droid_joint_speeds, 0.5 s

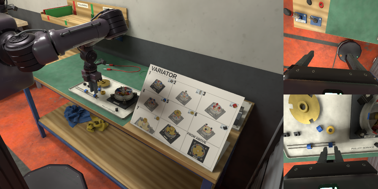R joints 103 32 -122 111 -63 2 -8, 418 -128 54, -1 -1 -100, -10 -99 1, 22. L joints 8 129 -9 114 -74 36 113, 360 453 280, 0 0 -100, 0 -100 0, 110. Torso joints 717. Base. Camera -254 -843 661, 71 43 -56, 52 -86 0

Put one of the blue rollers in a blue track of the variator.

[-0.10, -0.02, -0.04, -0.06, 0.07, -0.09, -0.03, 0.80, 0.00, 0.00, 0.00, 0.00, 0.00, 0.00, 0.00, 0.00, 0.000, 0.000, 0.000, 0.000]
